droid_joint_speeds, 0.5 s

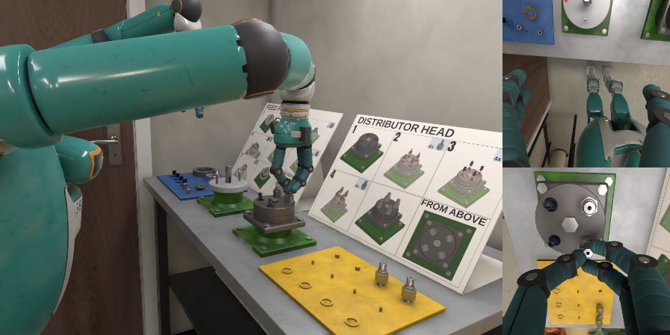R joints 106 40 -85 68 105 -86 46, 561 -96 131, 0 1 -100, 100 5 0, 0, tips 0 -8 145, 12 11 147, -12 1 143. L joints 109 64 -67 99 -68 104 -27, 431 172 275, 0 0 -100, 0 -100 0, 126, tips 0 75 145, 12 -74 147, -12 -74 147. Torso joints 477. Base. Camera 109 -726 355, 48 85 -23, 87 -49 2

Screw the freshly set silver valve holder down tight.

[0.08, 0.00, -0.15, 0.04, 0.11, 0.09, 2.21, 1.00, 0.000, 0.000, 0.000, 0.000, 0.000, 0.000, 0.000, 0.000, 0.000, -0.01, 0.00, 0.00, 0.00, 0.00, 0.00, 0.00, 0.00, 0.000, 0.000, 0.000, 0.000, 0.000, 0.000, 0.000, 0.000, 0.000, 0.001, 0.000, 0.000, 0.000]
